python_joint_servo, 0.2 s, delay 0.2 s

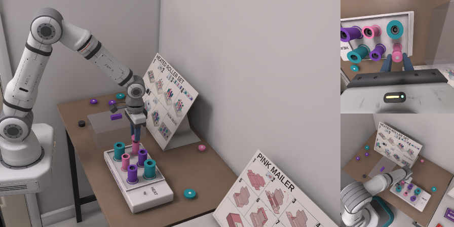R joints 2 18 118 0 44 -16, 501 -14 140, 0 0 -100, -26 97 0, 30. Torso joints 524. Base. Camera 349 -1252 1085, 19 81 -56, 98 -19 5
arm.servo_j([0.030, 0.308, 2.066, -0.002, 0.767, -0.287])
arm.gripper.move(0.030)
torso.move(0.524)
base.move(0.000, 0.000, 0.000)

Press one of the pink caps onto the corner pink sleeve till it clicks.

arm.servo_j([0.030, 0.323, 2.076, 0.004, 0.734, -0.292])
arm.gripper.move(0.000)
